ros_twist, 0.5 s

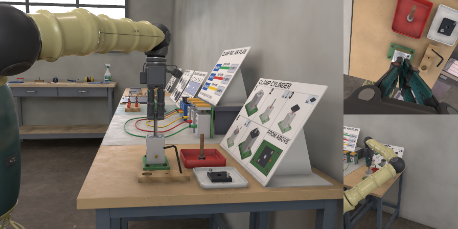R 677 9 162, -1 0 -100, 21 -98 0, 4. Camera 810 -923 315, -9 98 -16, 100 9 1

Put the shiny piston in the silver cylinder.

twist: {linear: {x: -0.001, y: -0.001, z: -0.072}, angular: {x: 0.00, y: 0.00, z: 0.00}}
gripper: {position: 0.000}
